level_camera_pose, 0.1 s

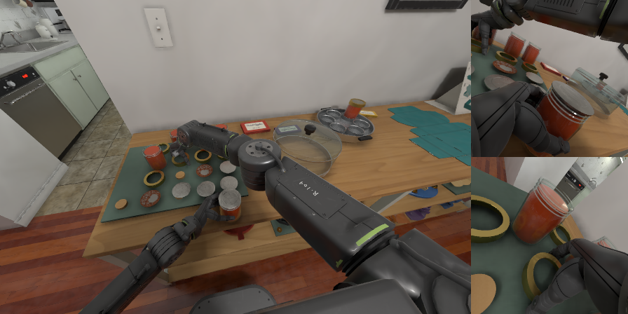R -241 497 484, 0 100 0, -83 0 56, 81, tips 13 -9 104, 20 87 105, 5 88 105, -8 34 55, -18 33 50. L -19 472 246, 94 29 19, 19 0 -98, 63, tips 13 -1 104, 17 -77 105, 4 -77 105, -11 -77 103, -24 -73 92. Base. Head -11 45. Camera 1281, 0 71 71, 100 0 0
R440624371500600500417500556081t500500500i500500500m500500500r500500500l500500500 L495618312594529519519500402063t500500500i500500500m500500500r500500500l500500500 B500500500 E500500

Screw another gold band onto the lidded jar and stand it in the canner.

R440624371500600500417500556078t500505500i500495500m500495500 L495618312594529518519500402048t501464494i499520499m501510500r500505500
